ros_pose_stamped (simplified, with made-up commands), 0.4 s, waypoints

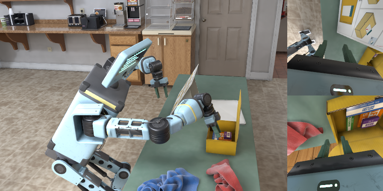R 714 -127 130, 42 -9 -90, 21 98 0, 36. L 412 304 160, 20 -10 -98, 91 -34 22, 50. Base. Camera 454 -1484 952, -9 91 -40, 100 7 -5
right_pose: {position: {x: 0.7142, y: -0.1273, z: 0.1300}, orientation: {x: 0.103, y: 0.969, z: -0.024, w: 0.221}}
right_gripper: {position: 0.0362}
left_pose: {position: {x: 0.4121, y: 0.3044, z: 0.1599}, orientation: {x: 0.817, y: 0.566, z: 0.054, w: 0.097}}
left_gripper: {position: 0.0498}
base: {forward: 0.0000, left: 0.0000, turn_left: 0.000}

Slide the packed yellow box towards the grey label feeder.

right_pose: {position: {x: 0.7298, y: -0.0660, z: 0.1300}, orientation: {x: 0.079, y: 0.971, z: -0.017, w: 0.224}}
left_pose: {position: {x: 0.4125, y: 0.3049, z: 0.1594}, orientation: {x: 0.818, y: 0.565, z: 0.054, w: 0.096}}
base: {forward: -0.0055, left: -0.0210, turn_left: -0.055}
